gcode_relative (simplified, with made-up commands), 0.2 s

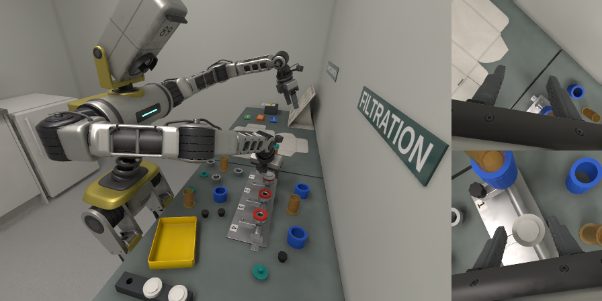R 481 207 117, 12 49 -86, 97 -24 0, 60. L 526 500 329, 36 21 -91, 50 -87 0, 60. Base. Camera 534 -532 594, -27 84 -46, 95 31 1

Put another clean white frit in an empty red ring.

T1 G91 G1 X-4.9 Y-14.2 Z18.0 A-0.5 B0.1 C-0.5 S59.9
